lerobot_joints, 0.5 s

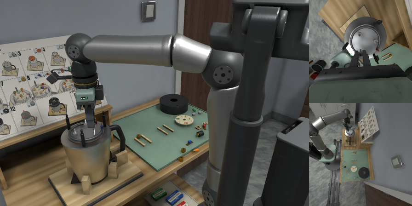R joints 10 1 48 91 -1 88 -22, 363 243 244, 0 0 -100, 86 -51 0, 12. Torso joints 309. Base. Camera -241 482 620, 70 -56 -45, -63 -78 0
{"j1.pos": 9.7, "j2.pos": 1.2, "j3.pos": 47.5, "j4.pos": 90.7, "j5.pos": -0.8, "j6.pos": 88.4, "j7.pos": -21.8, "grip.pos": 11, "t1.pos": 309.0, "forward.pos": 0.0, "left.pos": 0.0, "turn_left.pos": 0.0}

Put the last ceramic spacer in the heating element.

{"j1.pos": 9.7, "j2.pos": 1.1, "j3.pos": 47.4, "j4.pos": 91.6, "j5.pos": -0.7, "j6.pos": 87.5, "j7.pos": -21.9, "grip.pos": 0, "t1.pos": 309.0, "forward.pos": 0.0, "left.pos": 0.0, "turn_left.pos": 0.0}
